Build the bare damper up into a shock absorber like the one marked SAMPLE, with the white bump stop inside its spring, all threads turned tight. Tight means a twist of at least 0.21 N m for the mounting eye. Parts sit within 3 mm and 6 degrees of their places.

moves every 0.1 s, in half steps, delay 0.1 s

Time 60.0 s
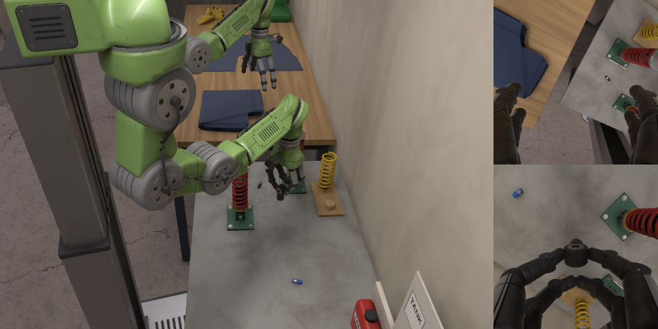C539 R526707484500600499422501562024t519481647i518521647m482506642r482494642e477645426 L508671583500600500548500412126t518574647i518426647m482426647r482574647e457625527

R450458521499432502500t500513495r500504498
R450458521499432502500i500481493m500496498
R450462521499430502500
R449462520499430502500
R449464520499432502500
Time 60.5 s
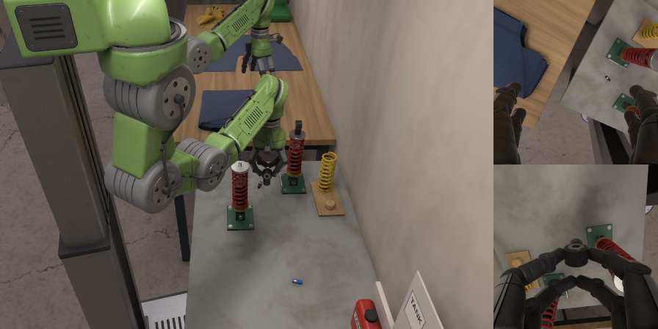C539 R513696491501600498400501501024t519481647i518521647m482506642r482494642e472643426 L508671583500600500548500412126t518574647i518426647m482426647r482574647e457625527

R449466518499432502500
R449468518500432500500
R451468519502432501500
R451472519499432502500
R452476517499432502500
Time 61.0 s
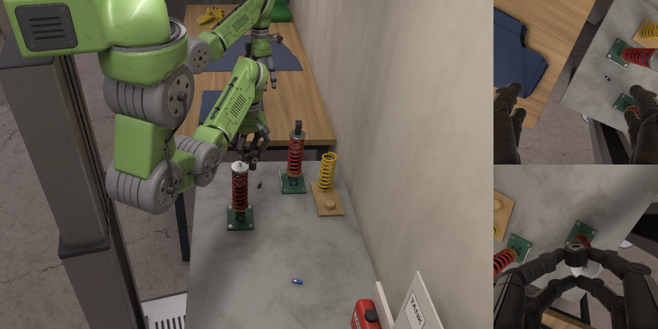C539 R499688496501600499420501440024t519481647i518521647m482506642r482494642e468642427 L508671583500600500548500412126t518574647i518426647m482426647r482574647e457625527

R456480517501432503500
R462484515501432503500
R470494509502442501500
R483508504502460501500
R494512500499478502500
